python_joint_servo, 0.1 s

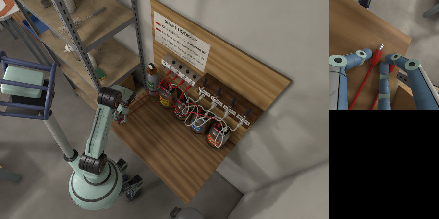R joints -25 38 103 16 60 -74, 289 233 33, -54 8 -84, 4 100 6, 20, tips 0 -34 147, 8 5 147, -9 5 147. Torso joints 227. Base. Camera 4 -505 1444, 36 33 -87, 68 -74 0
arm.servo_j([-0.435, 0.656, 1.795, 0.273, 1.045, -1.297])
arm.gripper.move(0.020)
arm.move_thumb(0.000, -0.034, 0.147)
arm.move_index(0.008, 0.005, 0.147)
arm.move_middle(-0.009, 0.005, 0.147)
torso.move(0.227)
base.move(0.000, 0.000, 0.000)

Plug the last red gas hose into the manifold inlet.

arm.servo_j([-0.434, 0.680, 1.791, 0.280, 1.022, -1.302])
arm.move_index(0.009, 0.005, 0.146)
